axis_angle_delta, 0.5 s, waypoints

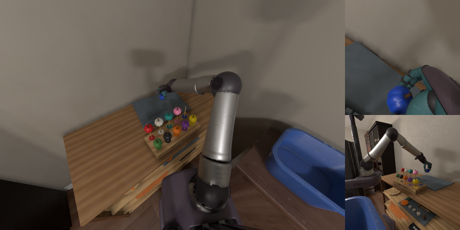R 715 120 154, 14 6 -99, 91 39 15, 47, tips 15 15 124, 24 77 125, 6 77 125, -10 42 56, -22 42 51. Base. Head -8 50. Camera 19 143 759, 63 -9 -77, -14 -99 0

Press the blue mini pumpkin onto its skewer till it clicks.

position: -11.9 -13.2 5.7; rotation: -0.02 0.04 1.00 7.2; gripper: 3.2; thumb: 0.1 1.7 -0.3; index: -0.1 -0.9 -0.1; middle: 0.0 -0.9 -0.2; ring: 0.0 0.0 0.0; little: 0.1 -0.1 0.1
